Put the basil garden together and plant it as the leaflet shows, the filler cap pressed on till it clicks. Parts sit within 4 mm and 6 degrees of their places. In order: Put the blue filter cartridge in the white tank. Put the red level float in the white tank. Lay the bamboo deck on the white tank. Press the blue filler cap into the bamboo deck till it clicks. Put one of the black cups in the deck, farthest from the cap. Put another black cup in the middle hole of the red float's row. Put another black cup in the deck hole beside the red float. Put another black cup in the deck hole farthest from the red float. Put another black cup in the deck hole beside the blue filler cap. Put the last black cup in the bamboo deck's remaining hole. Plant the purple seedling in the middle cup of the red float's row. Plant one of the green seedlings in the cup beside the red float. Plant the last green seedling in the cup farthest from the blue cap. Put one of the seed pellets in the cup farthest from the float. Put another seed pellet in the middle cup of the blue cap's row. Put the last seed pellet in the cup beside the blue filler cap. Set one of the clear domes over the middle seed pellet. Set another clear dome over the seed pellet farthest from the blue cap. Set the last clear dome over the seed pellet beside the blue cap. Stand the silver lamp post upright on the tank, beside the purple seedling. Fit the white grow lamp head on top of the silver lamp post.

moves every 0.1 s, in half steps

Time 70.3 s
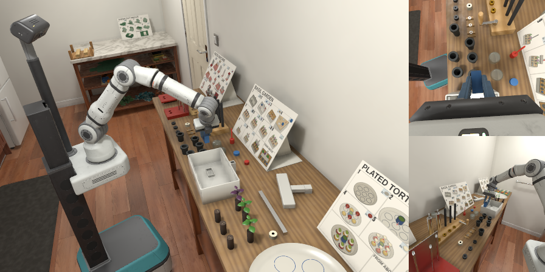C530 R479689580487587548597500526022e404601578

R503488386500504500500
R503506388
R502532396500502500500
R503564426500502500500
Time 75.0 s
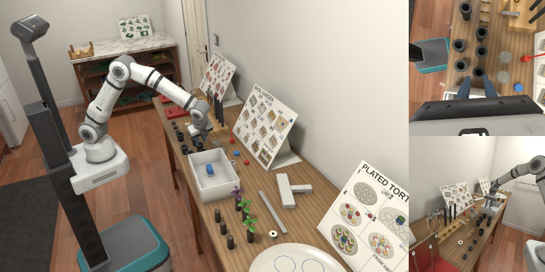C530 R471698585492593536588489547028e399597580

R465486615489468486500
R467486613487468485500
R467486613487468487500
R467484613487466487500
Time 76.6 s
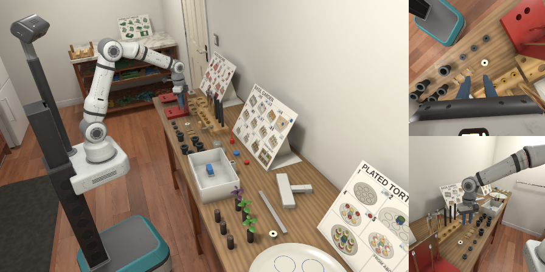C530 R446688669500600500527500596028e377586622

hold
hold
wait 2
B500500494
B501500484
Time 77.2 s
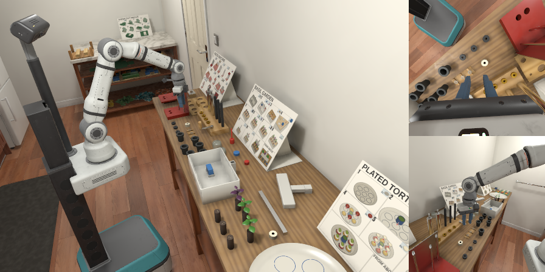C530 R446688668500600500527500596028e377586622

B502500469
R502500498 B503500455
B503499441
R502500498 B504498427
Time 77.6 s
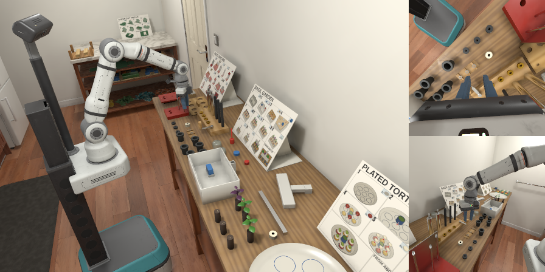C530 R453687660500600500534500594028e380586619

B504497415
R500500498 B505496407
R500500498 B506494399
R502500498 B506493393
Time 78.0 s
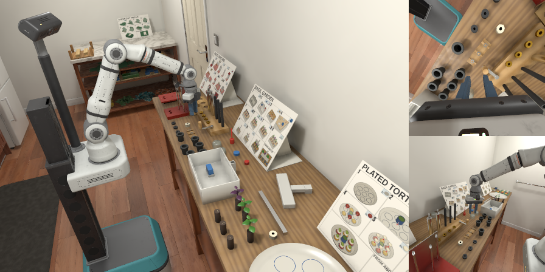C530 R465688636500600500551500586028e386586610

B506491390
B506489394
B505487398
B505484404
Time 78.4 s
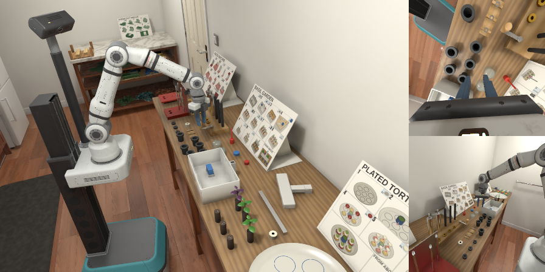C530 R475688604500600500571500570028e392586598

B505481412
B505479423
B504477430
B505475444
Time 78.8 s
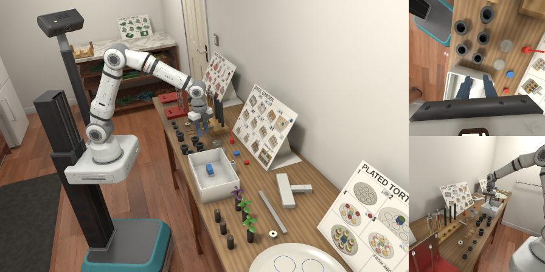C530 R476688578500600500583500556028e393586589

B505474454
R501500502 B506473468
hold
R498498504 B510472494
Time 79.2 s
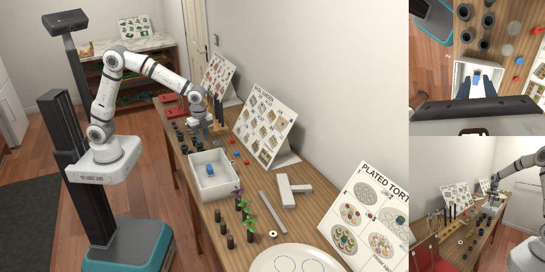C530 R476688566500600500588500548028e394586584

R497498503 B520472498
B530473509
B536475517
R501500504 B537475518
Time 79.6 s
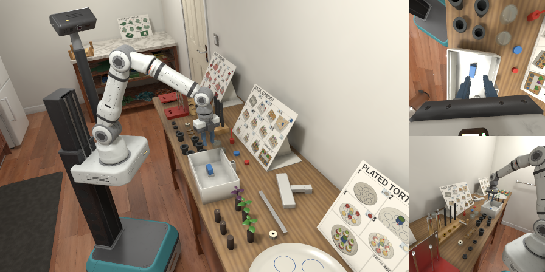C530 R485688559500600500589500545028e404586579

B533475518
B525476519
B515476520
B508476525
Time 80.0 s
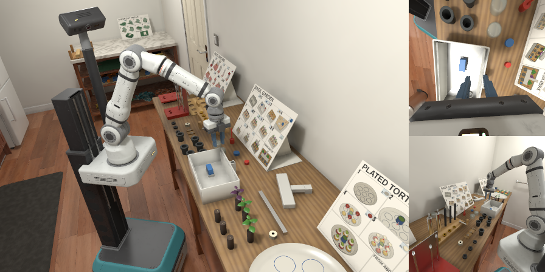C530 R495688557500600500589500545028e413586577

R496496501 B508476536
R500500503500498500500 B511477548
B514477568
R500500503 B517478589
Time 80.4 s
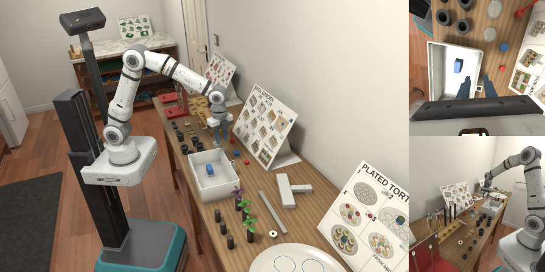C530 R499688563500600500586500550028e417586578

B519480605
R501500504 B520482617
B521484625
B523487627
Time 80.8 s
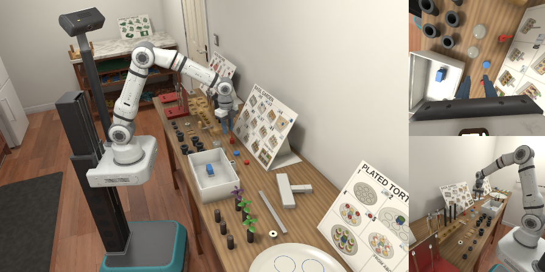C530 R507688586500600500576500565028e424586587

B524489625
R505504504 B521489621
B517490610
B514494585
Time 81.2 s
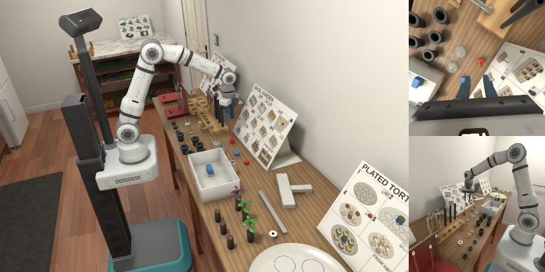C530 R511687615500600500561500579028e430586598

R502502499 B510497562
B505497545
R498498494 B497499527
B490500515
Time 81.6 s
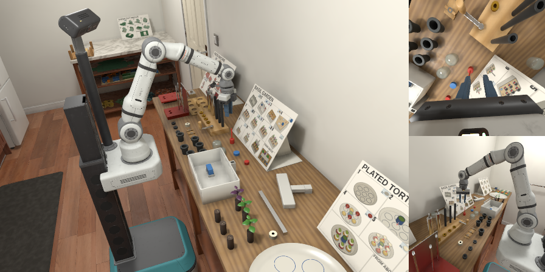C530 R510688628500600500553500585028e430586603

B489501507
R499498496
hold
hold
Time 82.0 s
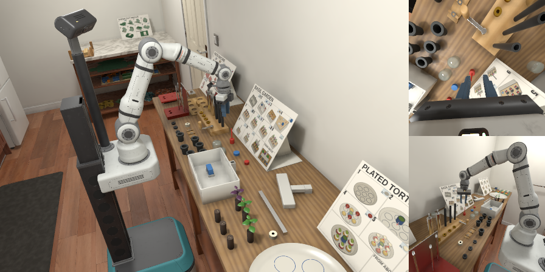C530 R507688628500600500552500585028e428586602

R498498500
hold
hold
R506506490 B500500500
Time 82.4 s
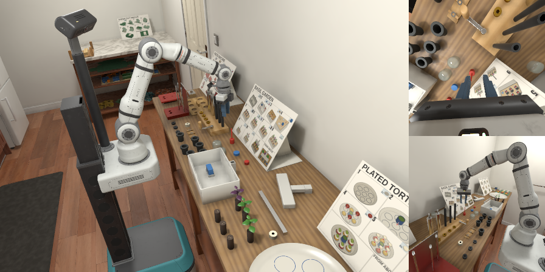C530 R507688628500600500552500585028e427586602

R509514479
R518526463
R523534453
R519528458
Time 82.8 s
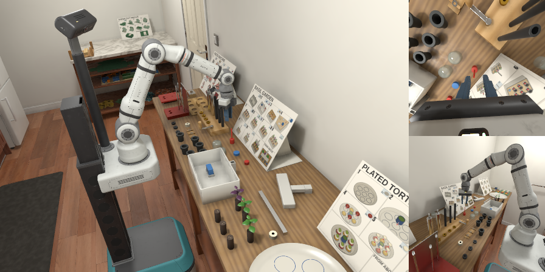C530 R510693621500600500552500585028e432588601

R512518472
R505508486
hold
hold
